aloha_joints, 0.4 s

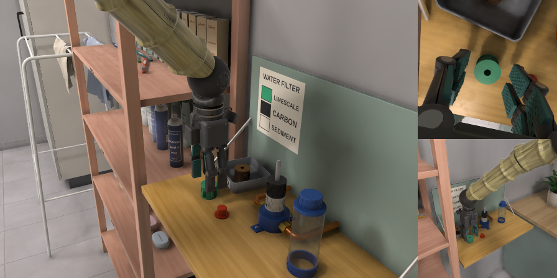R joints 137 21 9 93 -29 -48 19, 804 -338 52, 0 0 -100, -11 -99 0, 58. Torso joints 556. Camera 403 -951 482, 50 76 -42, 84 -55 0
[2.387, 0.367, 0.155, 1.619, -0.509, -0.834, 0.328, 0.52, 0.556]

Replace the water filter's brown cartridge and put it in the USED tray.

[2.360, 0.364, 0.151, 1.621, -0.510, -0.806, 0.329, 0.40, 0.556]
